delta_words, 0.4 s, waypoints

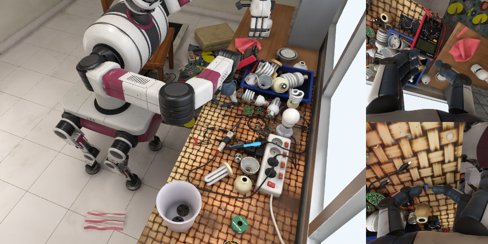R 161 835 798, 0 100 0, -87 0 49, 18, tips 0 -19 129, 23 102 129, 0 17 130, -23 102 129. L 299 630 1024, 0 100 0, 3 0 100, 34, tips 0 27 145, 23 -25 146, 0 -25 146, -23 -25 146. Camera 844, 0 76 64, 100 0 0

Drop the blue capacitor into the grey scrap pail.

R down 9 tipaway 0 open 1t500500500i500500500m500500500r500500500 L right 0 open 1t500500500i500500500m500500500r500500500
